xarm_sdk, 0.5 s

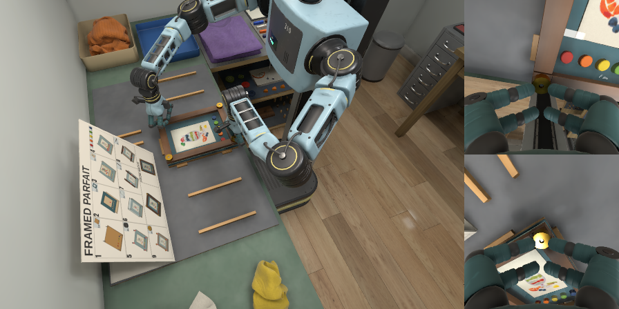R 546 -80 835, -7 5 -100, -53 -85 0, 15, tips 19 -15 109, 19 16 109, -19 11 106, -19 -11 107. L 288 90 835, -9 -2 -100, 19 -98 1, 15, tips 19 15 108, 19 -16 108, -19 -11 107, -19 11 107. Base. Camera 510 643 1636, -18 -51 -84, -94 34 -1
right.set_servo_cartesian([545.8, -79.7, 834.8, -179.9, 4.8, -32.1])
right.set_gripper_position(112)
right.move_thumb(18.6, -15.2, 108.8)
right.move_index(18.6, 15.8, 108.5)
right.move_middle(-18.6, 10.5, 106.4)
right.move_ring(-18.6, -10.8, 106.9)
left.set_servo_cartesian([288.5, 89.8, 834.8, 179.7, 5.5, 11.1])
left.set_gripper_position(115)
left.move_thumb(18.6, 15.2, 108.2)
left.move_index(18.6, -16.1, 108.2)
left.move_middle(-18.6, -11.2, 107.2)
left.move_ring(-18.6, 10.8, 107.3)
base.move(0.0, 0.0, 0.0)

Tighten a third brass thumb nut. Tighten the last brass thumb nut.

right.set_servo_cartesian([568.1, -71.3, 831.0, -180.2, 5.2, -108.0])
right.set_gripper_position(1)
right.move_thumb(18.6, -13.1, 108.3)
right.move_index(18.6, 12.0, 107.2)
right.move_middle(-18.6, 13.1, 108.0)
right.move_ring(-18.6, -12.8, 107.9)
left.set_servo_cartesian([299.8, 111.9, 832.0, 179.7, 5.7, -61.9])
left.set_gripper_position(2)
left.move_thumb(18.6, 13.3, 108.0)
left.move_index(18.6, -13.1, 108.2)
left.move_middle(-18.6, -11.5, 107.5)
left.move_ring(-18.6, 11.2, 107.5)
